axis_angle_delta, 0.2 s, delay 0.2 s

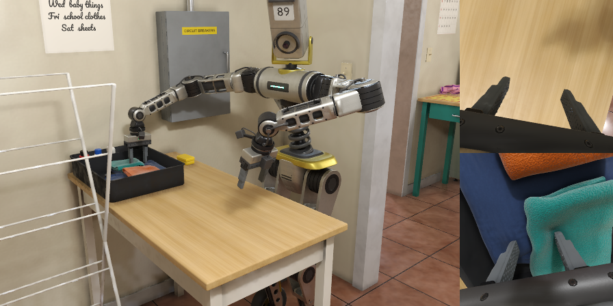R 472 -510 58, 5 0 -100, 100 1 5, 56. L 421 218 156, 2 -35 -94, -100 -6 0, 80. Base. Camera 1256 1225 631, -57 -77 -28, -80 60 -1

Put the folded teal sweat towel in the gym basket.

right position: -0.7 0.0 0.3; rotation: 0.04 0.40 -0.92 0.1; gripper: 5.6
left position: 0.0 0.0 0.0
base: 0.0 0.0 0.0
